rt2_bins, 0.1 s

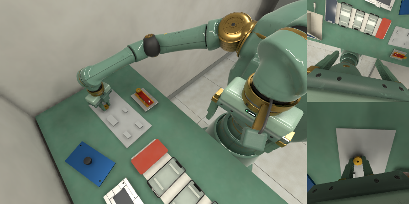R 530 -551 22, 0 0 -100, -96 -26 0, 24. L 409 -52 326, 0 0 -100, 0 -100 0, 110. Base. Camera 629 -62 657, -37 -44 -82, -72 69 -5

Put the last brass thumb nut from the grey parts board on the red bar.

0 128 128 129 128 128 128 215 128 128 128 128 128 128 0 128 128 128
